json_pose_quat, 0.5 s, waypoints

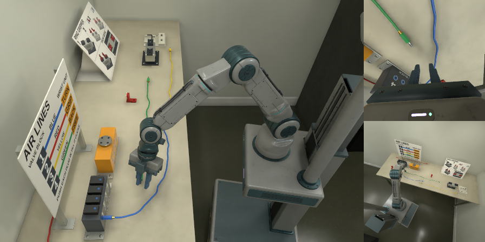R 556 313 76, 10 33 -94, -96 28 0, 24. Base. Camera 361 852 976, 8 -70 -71, -99 -15 4
{"arm": {"position": [0.556, 0.313, 0.076], "rotation": [0.138, -0.590, 0.789, 0.103], "gripper": 0.024}, "base": [0.000, 0.000, 0.000]}

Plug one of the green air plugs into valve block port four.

{"arm": {"position": [0.581, 0.246, 0.066], "rotation": [0.112, -0.753, 0.635, 0.131]}}
